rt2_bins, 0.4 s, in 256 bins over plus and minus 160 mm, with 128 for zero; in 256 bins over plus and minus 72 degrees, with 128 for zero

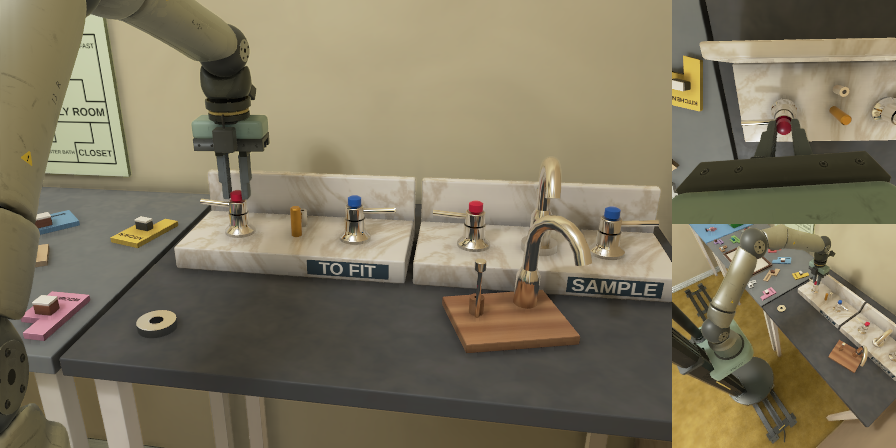R 665 24 112, 1 0 -100, 8 -100 0, 20. Base. Camera -247 -346 460, 90 20 -39, 21 -98 -3

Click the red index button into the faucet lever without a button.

0 128 128 139 128 128 128 255 128 128 128
